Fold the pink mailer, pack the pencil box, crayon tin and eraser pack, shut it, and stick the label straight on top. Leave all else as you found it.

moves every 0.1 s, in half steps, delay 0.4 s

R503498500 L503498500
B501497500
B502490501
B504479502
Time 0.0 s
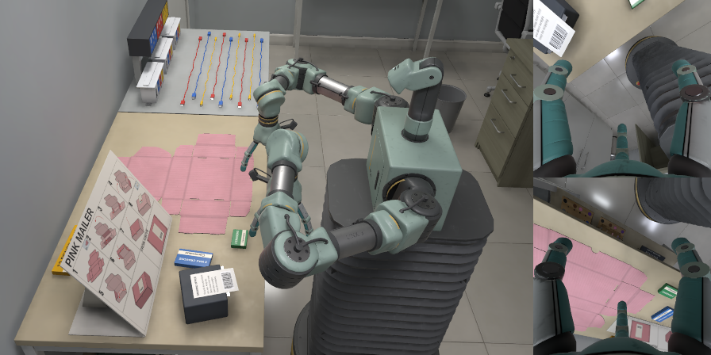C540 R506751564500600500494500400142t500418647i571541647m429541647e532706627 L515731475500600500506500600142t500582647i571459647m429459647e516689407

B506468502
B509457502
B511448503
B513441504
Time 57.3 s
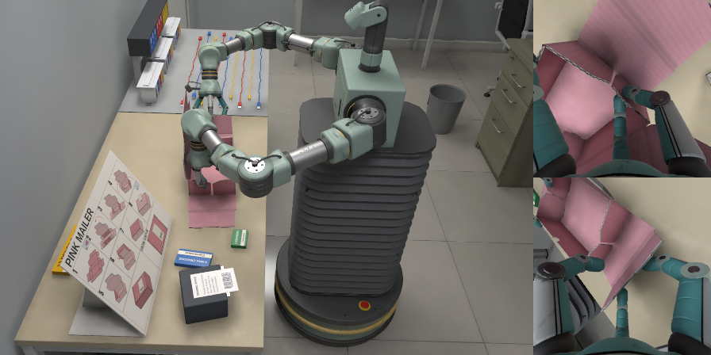C540 R455758634504581441491559580055t500465636i531519637m469518637e509708710 L456770557504600501476502403067t500509647i596446629m498495639e499716503

R511506451513580475500e484480478
R512510467519582477500e480476473
R514516478518586479500e477476471
R514518488517588480500
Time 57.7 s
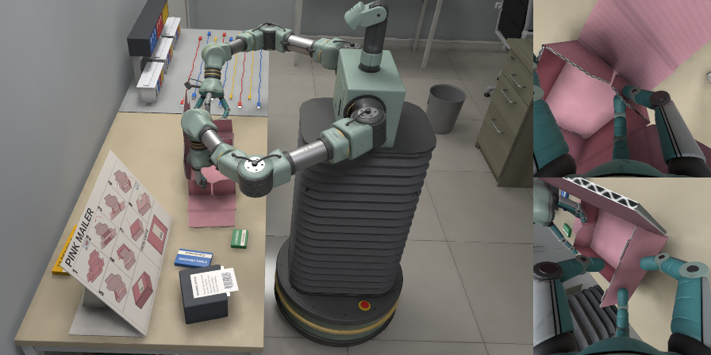C540 R456751619495573432512568572055t500465637i532517638m470519637e509709709 L456770557504600501476502403067t500509647i596446629m498495639e499716503

R513520492514590481500m498500501
R511516495512584484500
R511516498508578489500
R512516501509572491500m498501501
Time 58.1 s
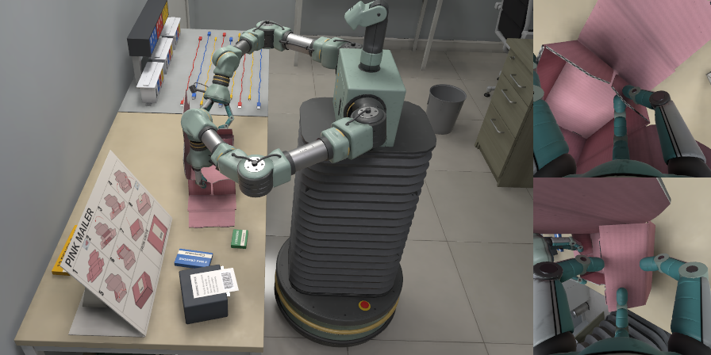C540 R457753613477580445552558563055t500464637i531518637m470517637e506706706 L456770557504600501476502403067t500509647i596446629m498495639e499716503

R513516502507570493500
R516516502502568497500
R516518502496564499500m497501501
R519520501493562503500
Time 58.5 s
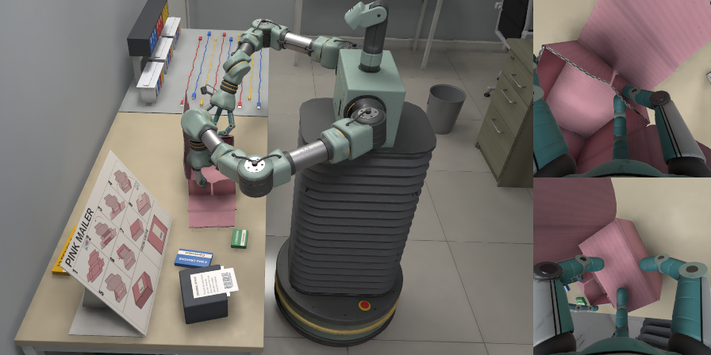C540 R458756613463586466581548534055t500464637i531518637m469517637e502702700 L456770557504600501476502403067t500509647i596446629m498495639e499716503

R519524501489564502500
R522530501482574501500m496502502
R526538502474580501500m496503502e486530468
R526546502473572500500e490528476
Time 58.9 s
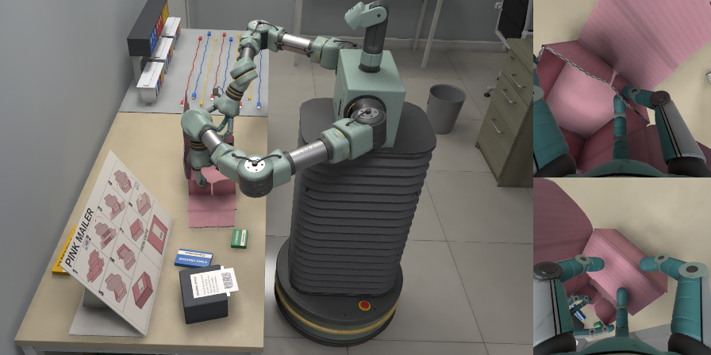C540 R460759613455588483589546502054t500464637i531518637m470517637e498701693 L456770557504600501476502403067t500509647i596445629m498495639e499716503

R520550502477552501500m497504502e494522481
R512546501492522501500i500501500e495516489
R503540500503498502500
R498534499512484501500i499503500m501503501
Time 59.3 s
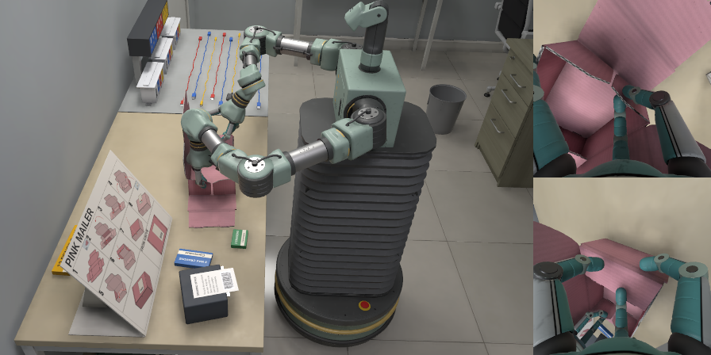C540 R463763614449586493582545464055t500464637i531518637m469516637e496705688 L456770557504600501476502403067t500509647i596445629m498495639e499716503

R494526498514480501500i499503500m502502500
R496518499511484498500m503501500
R498510499508490499500i500502500m504500499
R502504501m504500499
